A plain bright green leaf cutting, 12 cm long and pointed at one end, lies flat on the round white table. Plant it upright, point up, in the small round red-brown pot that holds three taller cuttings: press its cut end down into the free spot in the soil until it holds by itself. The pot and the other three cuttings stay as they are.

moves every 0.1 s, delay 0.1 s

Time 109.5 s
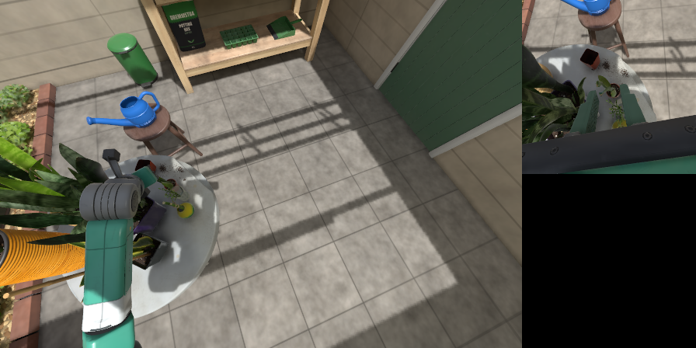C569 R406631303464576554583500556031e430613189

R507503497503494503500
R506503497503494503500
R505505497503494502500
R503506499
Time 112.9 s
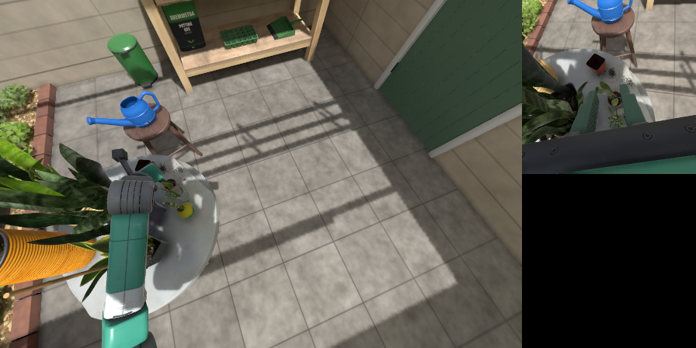C569 R405634307454571554576500564031e433617192

R498498502
hold
R499499501
R499499501
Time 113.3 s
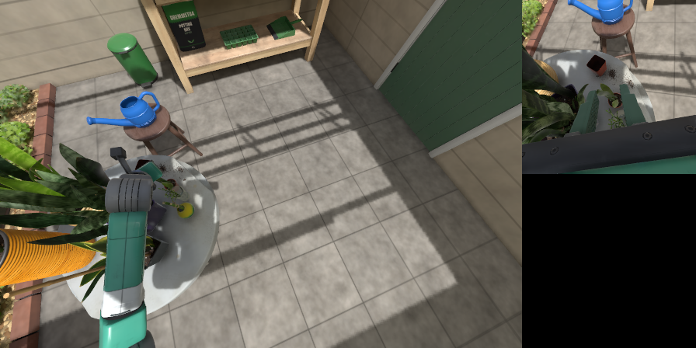C569 R404633307454570554576500564031e432616192

hold
R499500501
hold
hold
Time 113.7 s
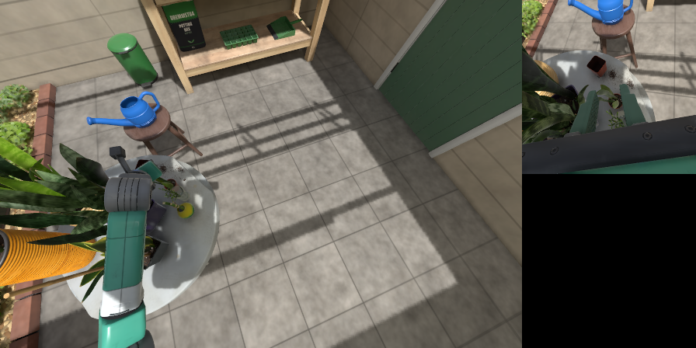C569 R403633308454570554576500564031e432616193

R500500500
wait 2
R502498498
R503496495e503503497
R505498491501502500500e505506491
R505501490502504501500e507508485
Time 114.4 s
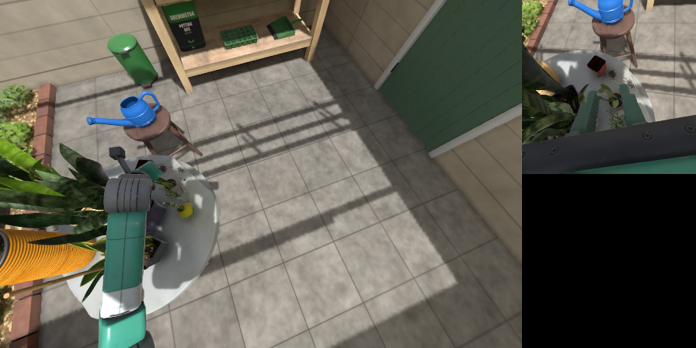C569 R404632307454570554576500564031e432616192

R504505489502505502500
R503507491503506502500
R502508493503506502500
R500509494504507503500
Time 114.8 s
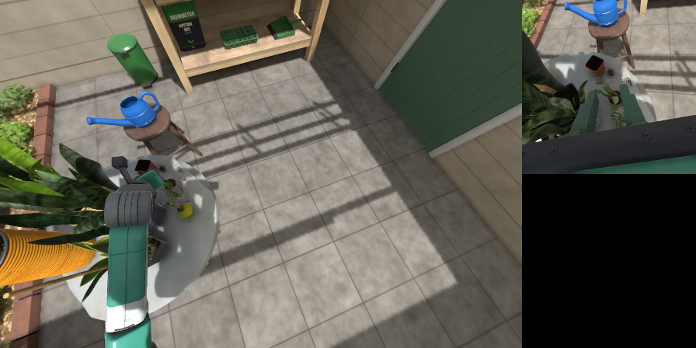C569 R406634303457568560581500559031e435619185

R500510496504507503500
R500510496504507502500e501498482
R499511498504507502500e497494483
R497512498503506502500e496493486
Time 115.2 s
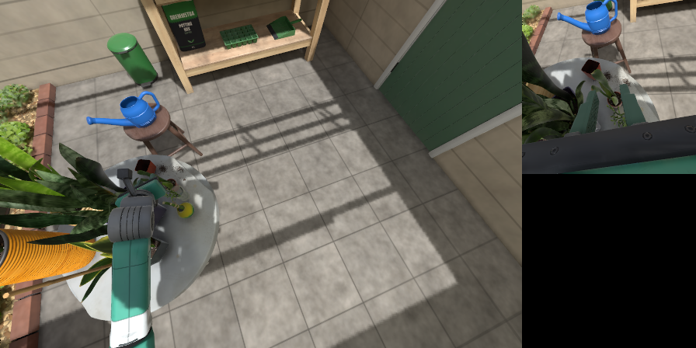C569 R406637301460563566586500552031e438620177

R498511499503504501500e495493489
R498509500502503501500e494493491
R499507501502503501500e494493494
R499504500e494492495
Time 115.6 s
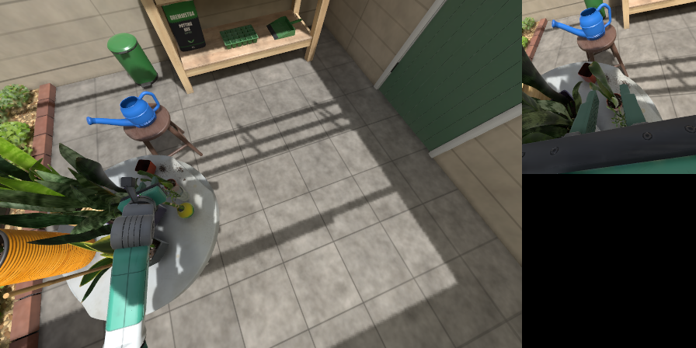C569 R405642300464559572589500545031e436618172

R500502500501501500500
hold
hold
R500500500
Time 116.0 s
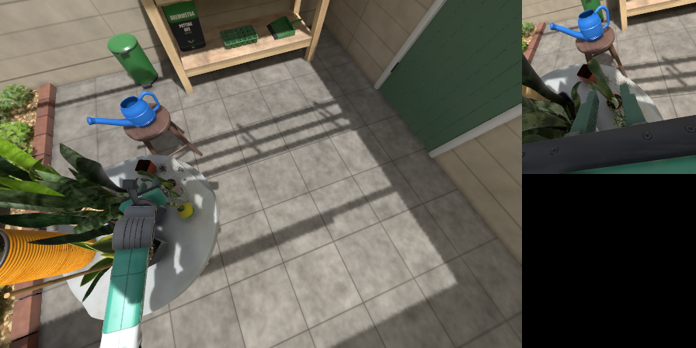C569 R405644301465557574590500543031e434616171

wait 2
R499501500497501499500
R498502499495502498500
R497503500493503497500
R498504499491503496500
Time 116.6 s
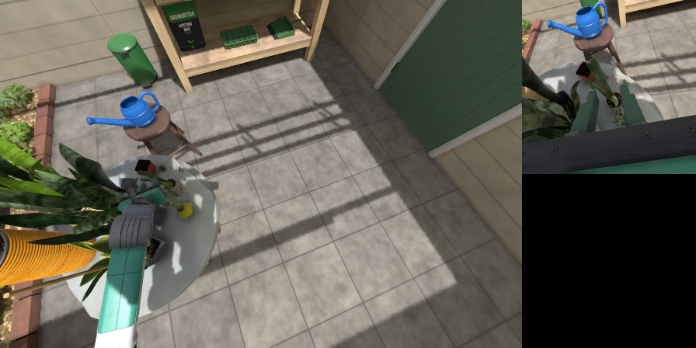C569 R405644300467560572591500542031e432614172

R497504499490503496500
R497504499491504496500
R498504499492503496500
R498502499493502497500
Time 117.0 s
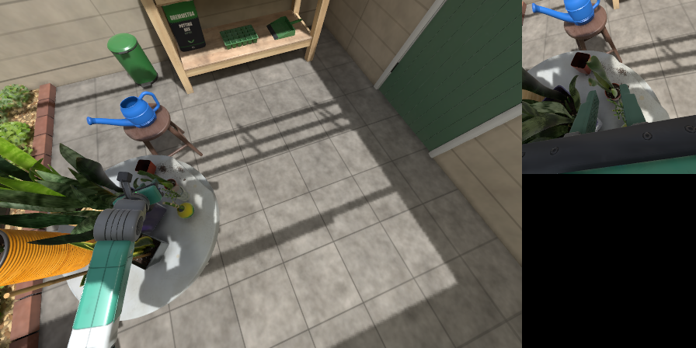C569 R404646300473570566592500538031e425605175

R499502499495502498500e497497506
R499501499497502499500
Re502504502
R499500500499500500500
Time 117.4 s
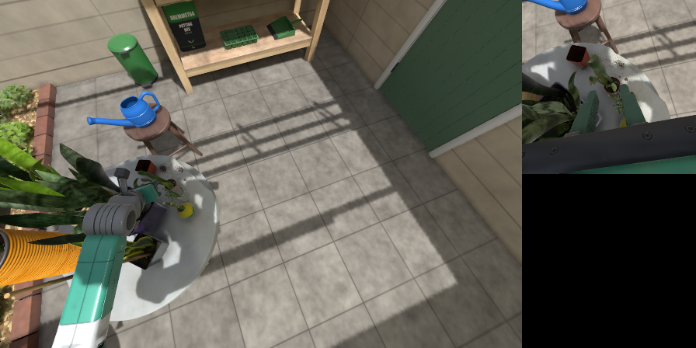C569 R403647300478576561594500534031e422603178

hold
hold
hold
R499500501
R498500502
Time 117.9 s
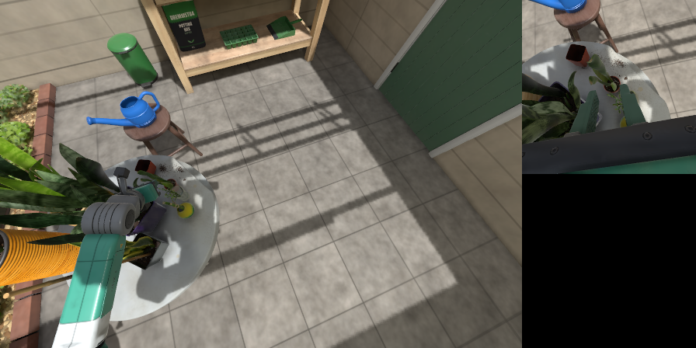C569 R403647300478577560594500534031e423603178

R498499503
R499499503
R499500503
R499500503
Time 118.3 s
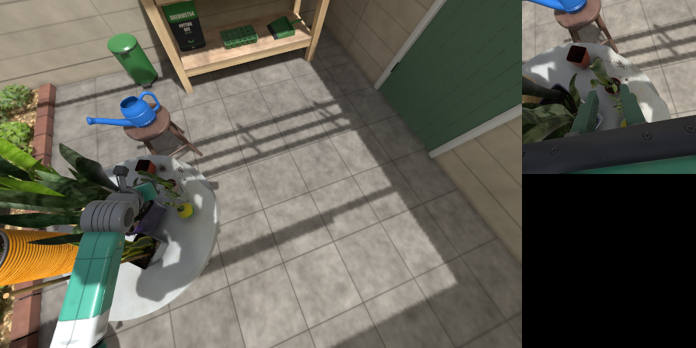C569 R402646301478577560594500534031e422603179

R499499503
R500499503
R500500503
R500500503
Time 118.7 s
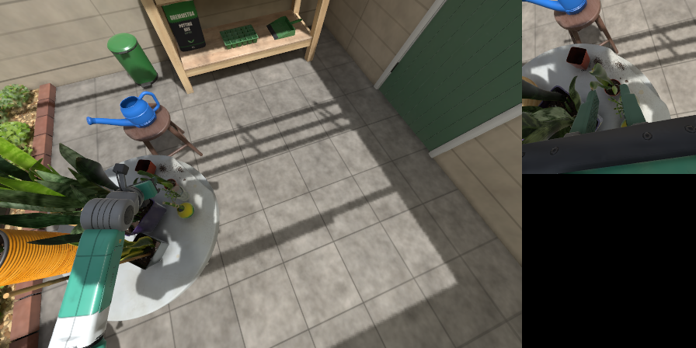C569 R402646302478577560594500534031e422602180

R499499503
R499499503
R500499503
R500499503
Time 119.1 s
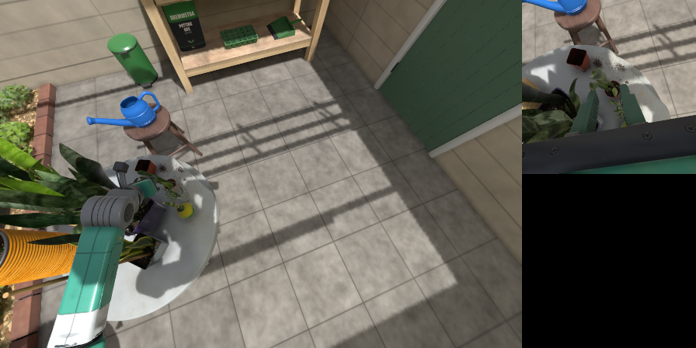C569 R402646303478577560594500535031e422602182

R500499503
hold
R500500502
hold
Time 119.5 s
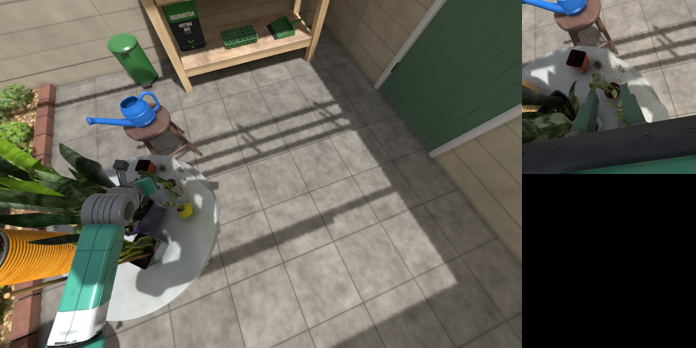C569 R402646304478577560594500534031e421602183

hold
hold
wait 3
R500500499
R500500498501500500500
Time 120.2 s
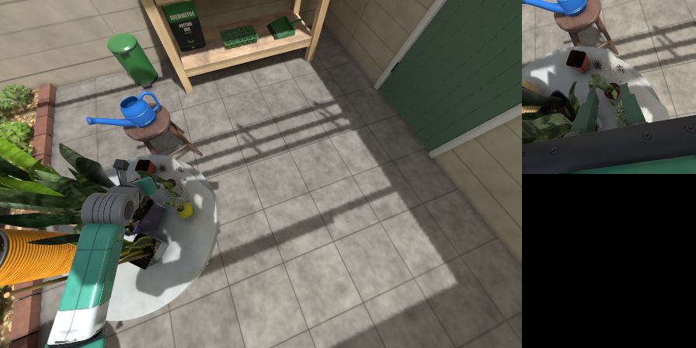C569 R402646305478577560594500534031e421602183

R501501497501499500500
R501501496
R501500496500499500500
R501500496500499500500
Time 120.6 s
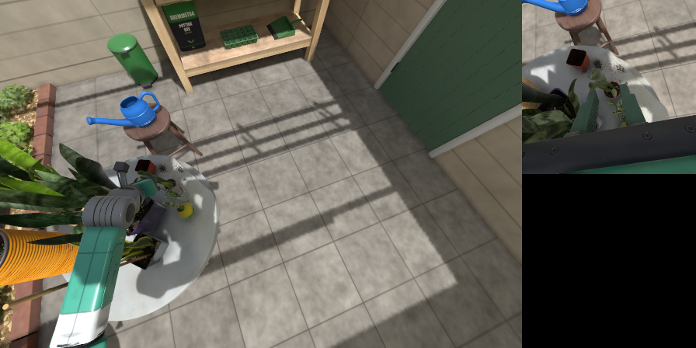C569 R402646303477576560594500535031e422602182

R501501496500498500500
R501501496500497500500
R501501496500497500500
R502500496500496500500
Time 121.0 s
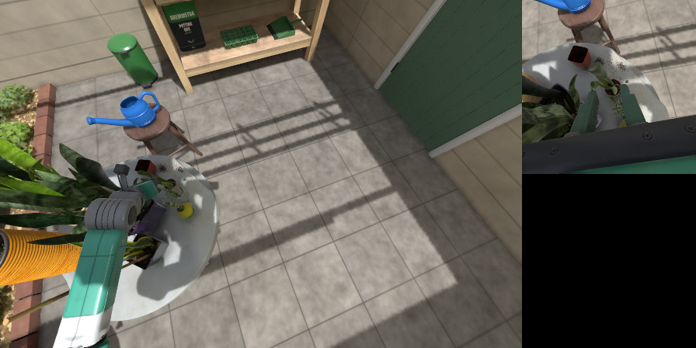C569 R402646302475576560592500539031e423603180

R505498496501493501500
R507497497503491502500
R509495497504488503500e515520499
R510494496505486504500
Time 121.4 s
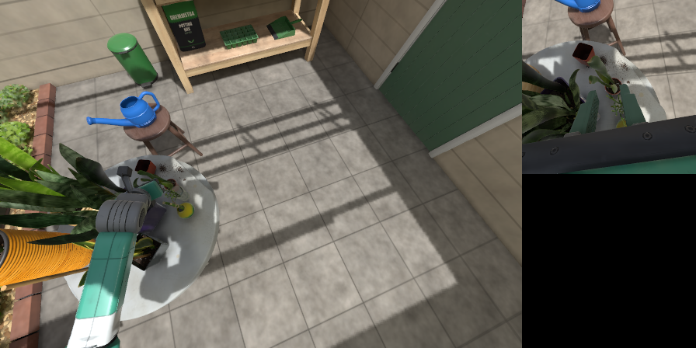C569 R404645300468574559588500548031e425607179

R512493497506484504500
R511493497506484505500
R508493500506484506500
R504494503506485508497
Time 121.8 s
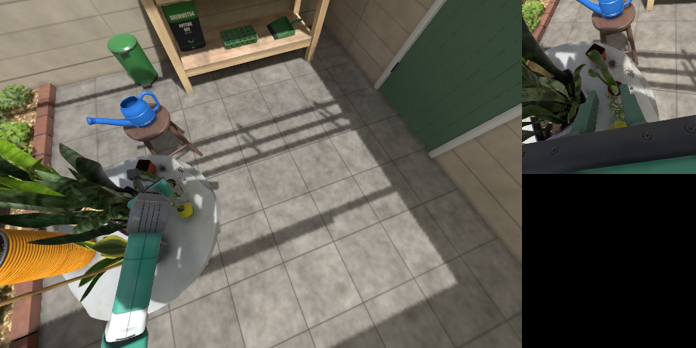C569 R409642298450567556575500566031e433616180

R502495505505486510500
R501495506505486510500
R501494506505486510500e515514520
R501494505505486510497
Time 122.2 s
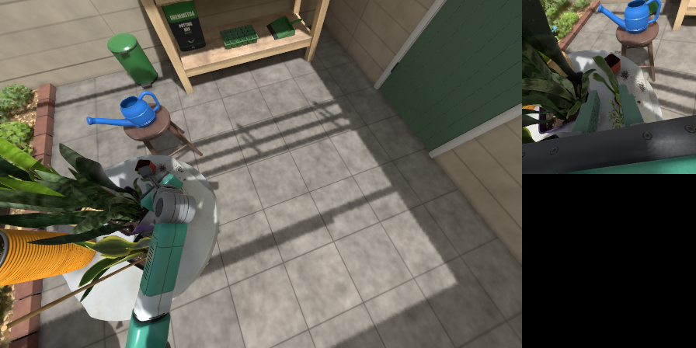C569 R410640300434557549561503579028e438622187

R502495505505486510500
R502494505506486510500
R502494505506486510500
R502495504505486510496
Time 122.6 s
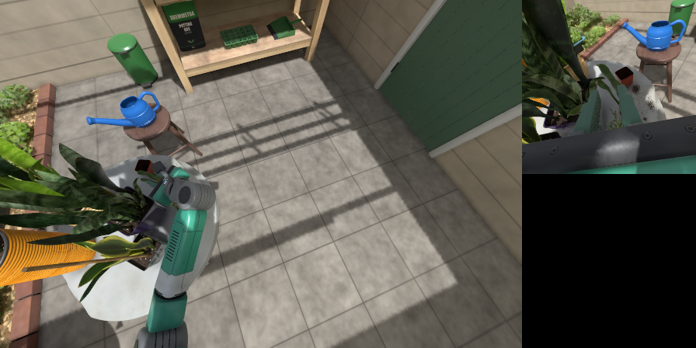C569 R410637302417541537541503591025e444626195

R502494504505486510500
R502494504505486510500
R501493505505486510500
R500491505506487510500
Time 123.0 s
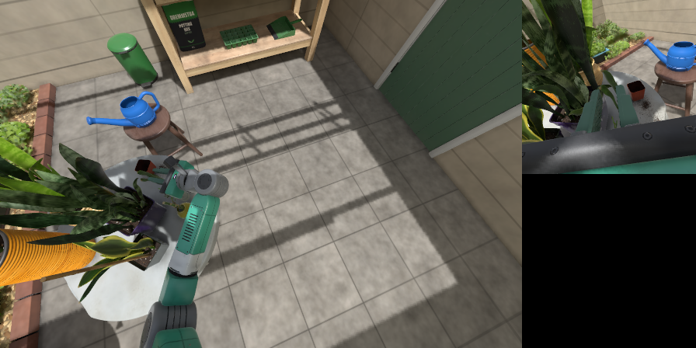C569 R411635304406526521522500598021e447626206

R498490506506487510500
R498490506506486510500
R498490506506486510500
R498490506506486509500e512493530
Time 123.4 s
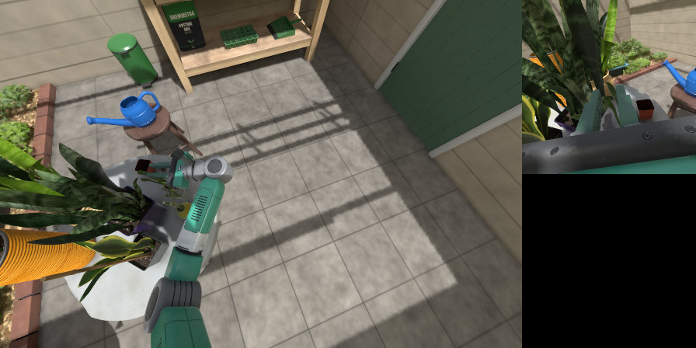C569 R410631307401511503502493600021e449623219

R497490505506487509500e517495529
R499491505506487509500e518494529
R499492505505489508500e515493526
R500494504504491506500e511492522
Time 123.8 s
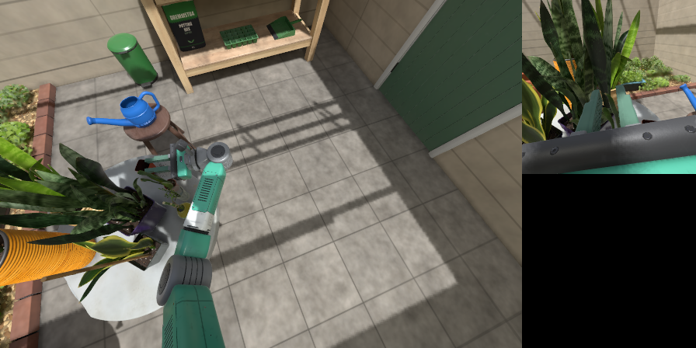C569 R409627309401498484485483597021e455620231

R500495502502494504500
R500496502501496503500
R499498501501497502500
hold
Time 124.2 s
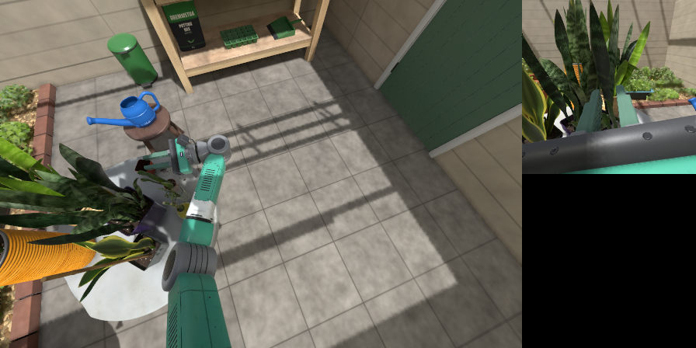C569 R409625310403493476478479595021e458617238

hold
hold
R500502500
R500506500e500507499
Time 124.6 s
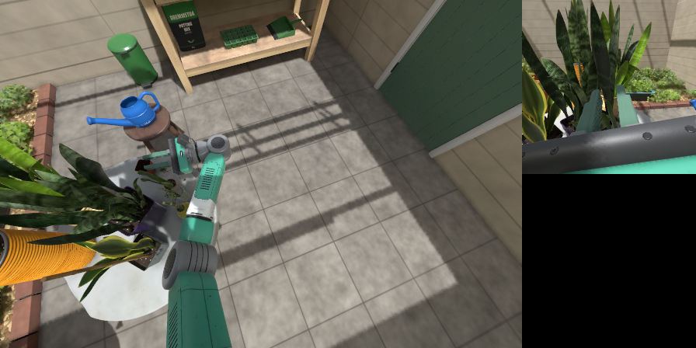C569 R409625310403493475477479595021e458617239

R500513500e500514499
R500519500e500520499
R500524500e501522500
R501527500e501523500
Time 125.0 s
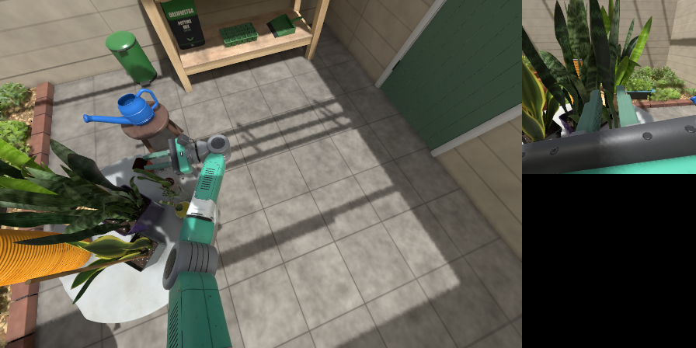C569 R409625310403493475477479595021e458616239

R501526500e501522500
R500523500e500522500
R499521500e500522499
R500521500e500522499
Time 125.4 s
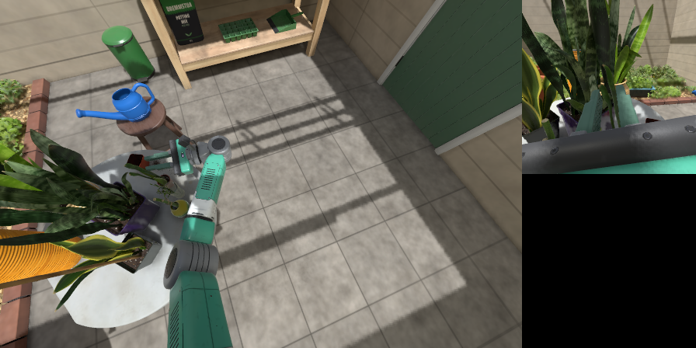C569 R409627310403493475477479595021e459617239

R500522500e500522500
R500522500e500522500
R500522500e500522500
R500521500e500522500
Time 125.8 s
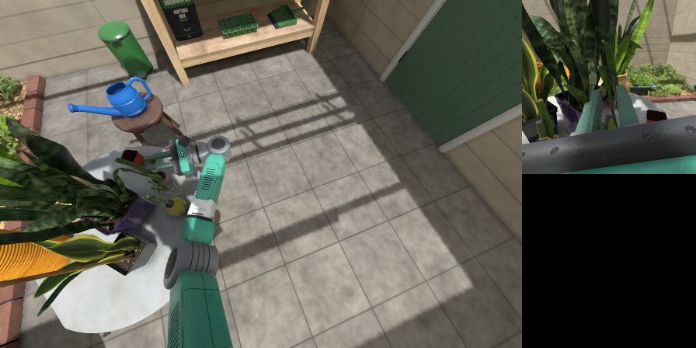C569 R409627310403493475477479595021e459616239

R500522500e500522500
R500522500e499522499
R500518500e498522499
R500512500e498518499
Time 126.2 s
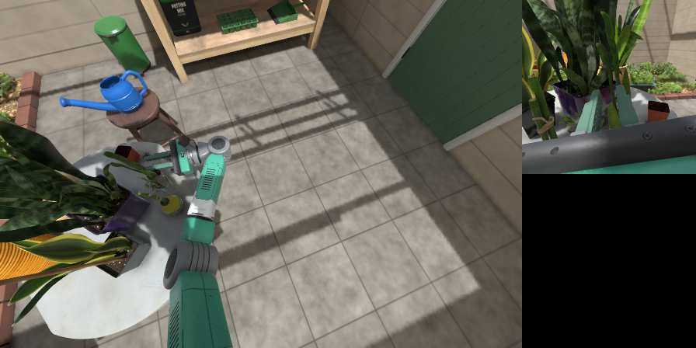C569 R409626310403493475477479595021e459616239

hold
hold
hold
hold
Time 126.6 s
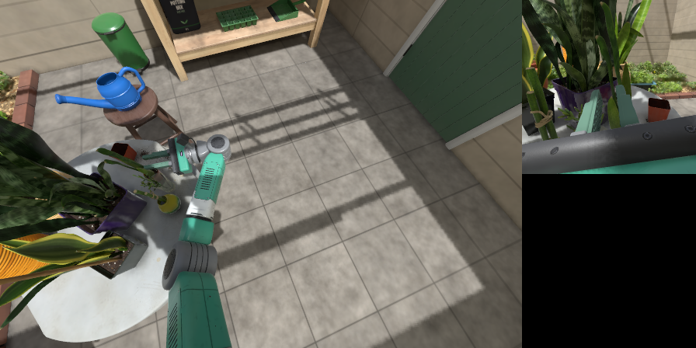C569 R409625310403493475477479595021e458617239

hold
hold
R493503499500500500492
R487507498
R483508497
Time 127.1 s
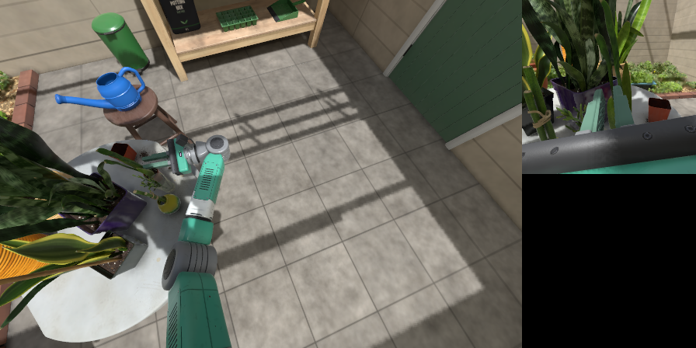C569 R407626310403493475477479595013e458617239

R484508497
R486507496
R488506496
R490504497
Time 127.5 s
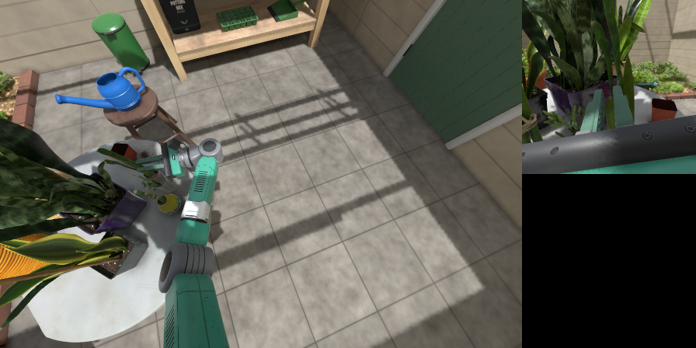C569 R401629308403493475477479595013e457617238

R493502498
R496501498
R497501498
hold
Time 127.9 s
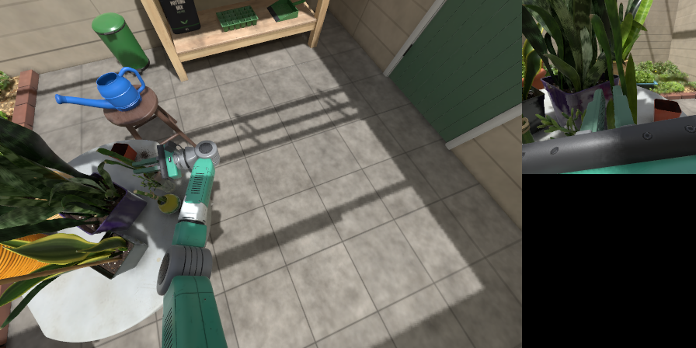C569 R398630307403493475477479595013e456617237

R500500499
R501500499
R501500498
R501500499
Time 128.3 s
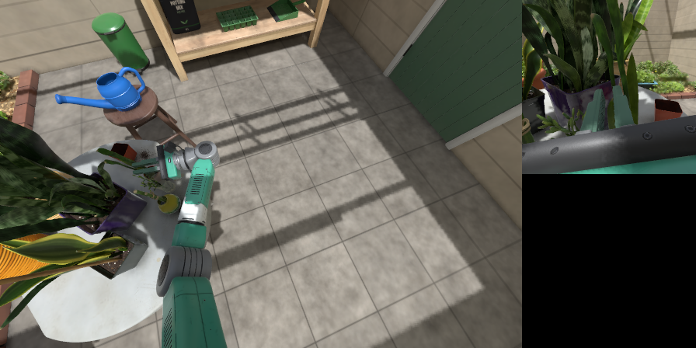C569 R398630307403493475477479595013e455617236

R501500499
R501500499
hold
R501500499
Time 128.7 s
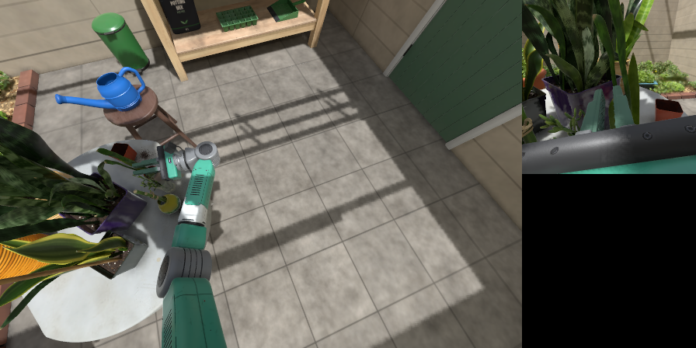C569 R399630306403493475477479595013e455617236

hold
hold
R500500501
hold
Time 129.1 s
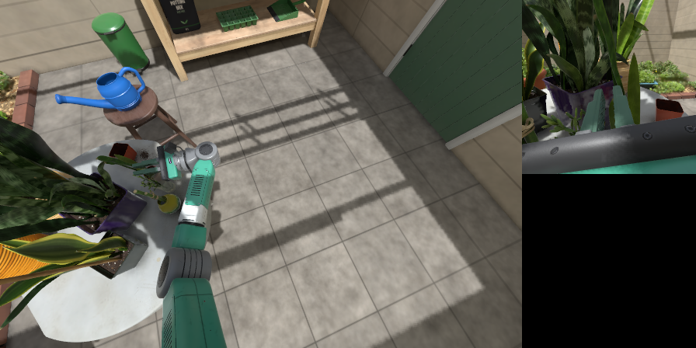C569 R399630306403493475477479595013e455618236

R499500501
R499500501
hold
hold
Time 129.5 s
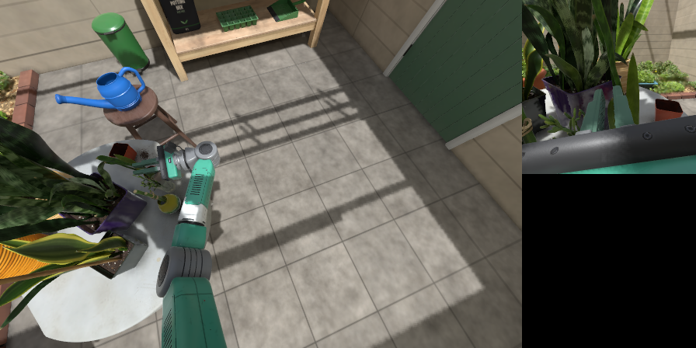C569 R399630307403493475477479595013e455617236

hold
R500498499500501500500
R500497500
R501497500
R501496500500500500487
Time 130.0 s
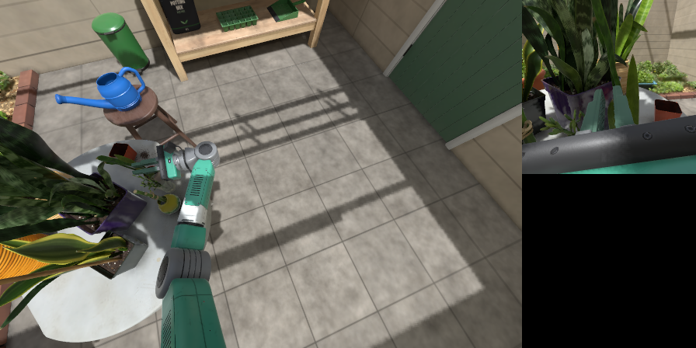C569 R399629306403493476478479595013e455617235

R500497499
R499498498
hold
hold
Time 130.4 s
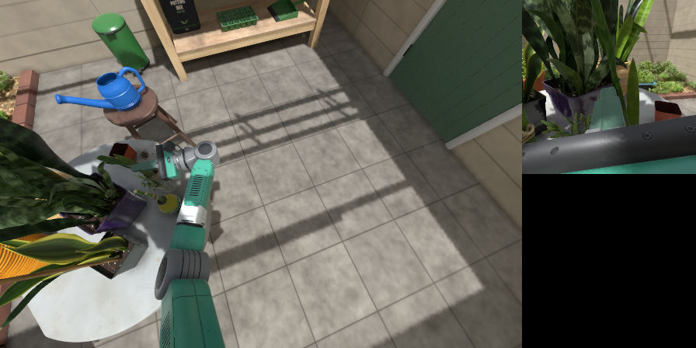C569 R399628306403493476478479595000e454617235

R500501500
R500502500
hold
R500501500
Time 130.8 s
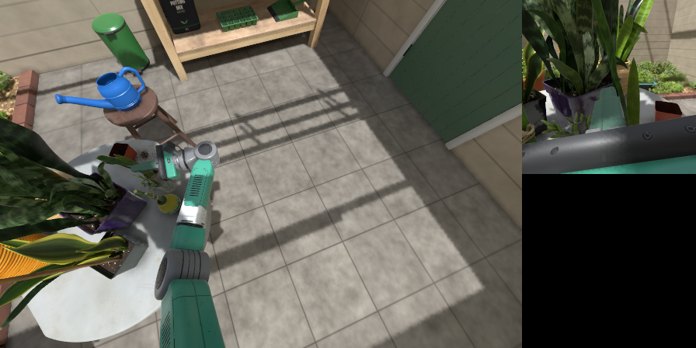C569 R399628306403493476478479595000e454617235

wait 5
R500501500
hold
hold
hold
hold
R500501500
hold
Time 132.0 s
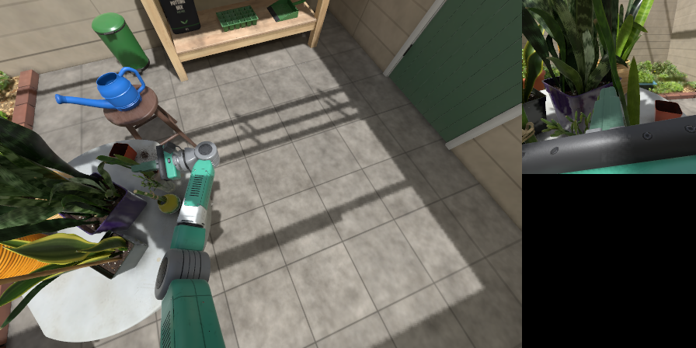C569 R399628306403493476478479595000e454618235

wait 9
R500501500
hold
hold
R500500500
hold
hold
hold
hold
hold
hold
hold
hold
R500499500
hold
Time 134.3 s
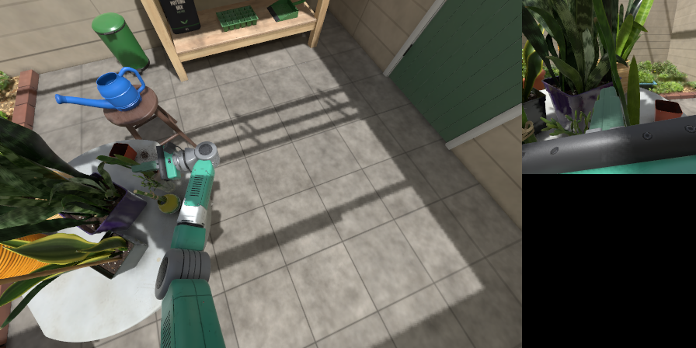C569 R399629306403493476478479595000e454618235

hold
hold
R500499500
hold
hold
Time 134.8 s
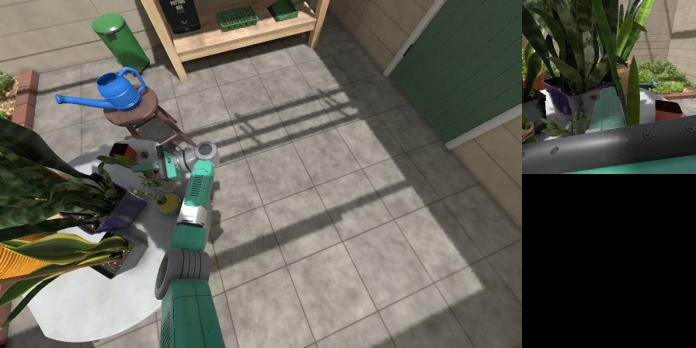C569 R399629306403493476478479595000e454617235

R500499500
hold
R500499500
R500499500
R503498501
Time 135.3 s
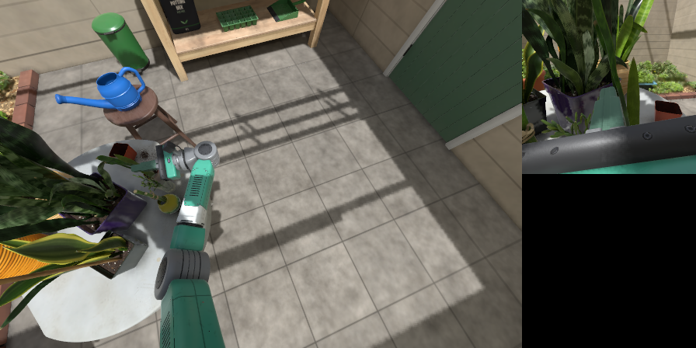C569 R399628306403493476478479595000e454617235

R506498501
R511497503
R514497504500500500522
R516496505
